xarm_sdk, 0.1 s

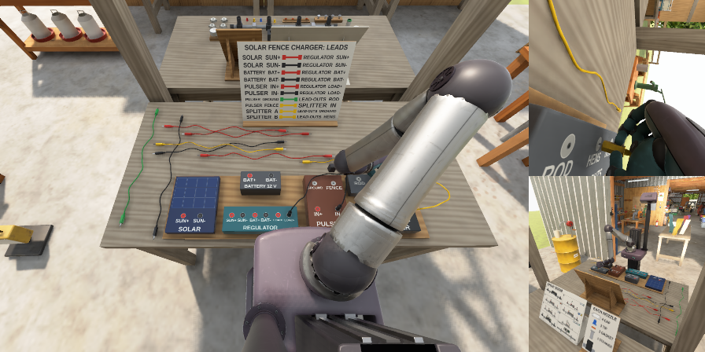R 387 -296 919, -39 -69 -61, 87 -50 0, 1, tips 16 35 108, 19 57 108, 7 45 63, -10 43 56, -22 42 51. Base. Head 0 62. Camera 6 152 1642, 47 0 -88, 0 -100 0
arm.set_servo_cartesian([386.6, -296.0, 919.3, -179.9, 52.6, 60.4])
arm.set_gripper_position(10)
arm.move_thumb(16.1, 34.6, 107.6)
arm.move_index(18.5, 56.6, 107.7)
arm.move_middle(6.5, 44.9, 62.5)
arm.move_ring(-10.2, 42.5, 55.9)
arm.move_little(-22.0, 41.7, 50.7)
base.move(0.0, 0.0, 0.0)
head.move(0.0, 61.9)

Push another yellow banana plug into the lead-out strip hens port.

arm.set_servo_cartesian([385.5, -295.9, 912.6, -179.6, 52.1, 60.8])
arm.set_gripper_position(1)
arm.move_thumb(22.2, 57.2, 92.2)
arm.move_index(23.7, 34.2, 88.9)
arm.move_middle(6.6, 44.9, 62.4)
arm.move_ring(-10.6, 42.1, 56.4)
arm.move_little(-21.6, 41.7, 50.7)
base.move(0.0, 0.1, 0.0)
